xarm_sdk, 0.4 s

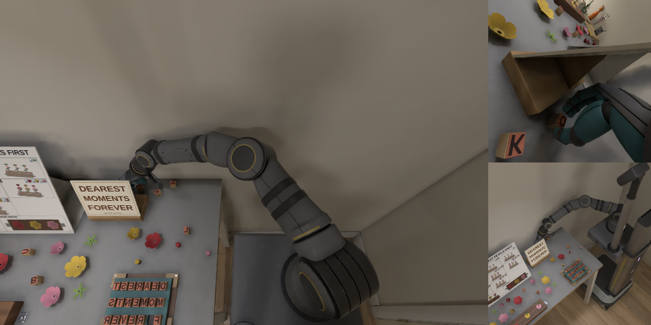R 361 532 34, 19 6 -98, -28 96 0, 27, tips 13 19 104, 20 59 105, 5 59 105. Base. Head 1 57. Camera 9 161 736, 54 1 -84, 1 -100 0
arm.set_servo_cartesian([361.4, 532.4, 33.8, -180.0, 11.7, -163.6])
arm.set_gripper_position(289)
arm.move_thumb(12.5, 19.3, 104.4)
arm.move_index(19.7, 59.4, 104.9)
arm.move_middle(5.5, 59.1, 105.3)
base.move(0.0, 0.0, 0.0)
head.move(0.8, 57.2)

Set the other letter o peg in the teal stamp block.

arm.set_servo_cartesian([361.3, 532.4, 25.3, -180.0, 11.7, -163.6])
arm.set_gripper_position(144)
arm.move_thumb(12.6, 26.3, 104.4)
arm.move_index(19.8, 52.8, 105.0)
arm.move_middle(5.5, 50.8, 105.4)
base.move(0.2, 0.0, 0.0)
